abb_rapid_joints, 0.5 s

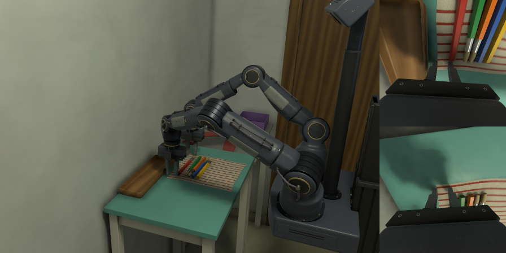R joints -12 55 -13 69 -11 58 -81, 595 -169 16, 0 1 -100, -100 -1 0, 26. L joints -7 63 19 63 -40 68 -53, 594 52 19, 0 1 -100, -100 -1 0, 26. Torso joints 475. Base. Camera 20 1272 744, 35 -87 -36, -92 -38 1
T_ROB_R: MoveAbsJ [-11.6,55.2,-13.0,69.2,-10.6,58.1,-81.1], vmax, fine, tool0;
T_ROB_R: g_MoveTo 25.9;
T_ROB_L: MoveAbsJ [-6.8,62.8,19.0,63.2,-39.8,67.8,-53.1], vmax, fine, tool0;
T_ROB_L: g_MoveTo 25.8;
Set_torso [474.9];
Set_base [0.0,0.0,0.0];

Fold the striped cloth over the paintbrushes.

T_ROB_R: MoveAbsJ [-11.6,55.2,-13.2,70.8,-10.9,56.4,-80.8], vmax, fine, tool0;
T_ROB_R: g_MoveTo 15.8;
T_ROB_L: MoveAbsJ [-6.2,63.1,19.2,64.9,-40.6,66.2,-52.2], vmax, fine, tool0;
T_ROB_L: g_MoveTo 10.2;
Set_torso [474.1];
